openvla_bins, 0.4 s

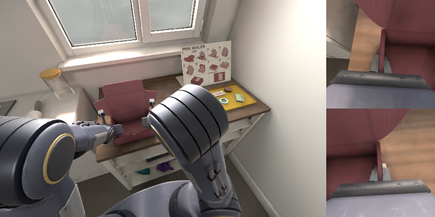R -67 67 713, -19 9 98, 95 -22 21, 10. L -266 121 672, -18 13 98, 95 -22 20, 9. Base. Head -18 47. Camera 1358, 0 -68 -73

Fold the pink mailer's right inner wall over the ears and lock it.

128 131 130 128 128 128 10 128 129 130 128 128 128 16 128 128 128 128 128
